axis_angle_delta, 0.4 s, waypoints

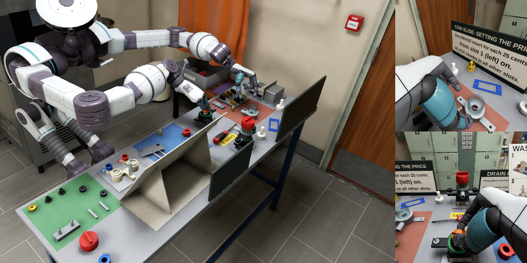R 755 183 106, 32 44 -84, 88 -48 8, 1, tips 24 42 152, 25 72 155, 8 56 79. L 890 404 112, 40 -35 -85, -66 -75 0, 38, tips 21 -18 153, 21 -98 155, 9 -54 93. Base. Camera 1272 -976 915, -34 72 -60, 88 47 6

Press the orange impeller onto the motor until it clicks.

right position: 0.4 0.6 -3.9; rotation: -0.75 -0.65 -0.10 4.1; gripper: 0.0; thumb: 0.0 1.9 -0.7; index: 0.3 -2.1 -0.9; middle: 0.0 0.0 0.1
left position: -0.1 0.0 -0.1; rotation: -0.01 1.00 -0.07 0.1; gripper: 3.8; thumb: 0.0 0.0 0.0; index: 0.0 0.0 0.0; middle: 0.0 0.0 0.0
base: 0.0 0.0 0.0
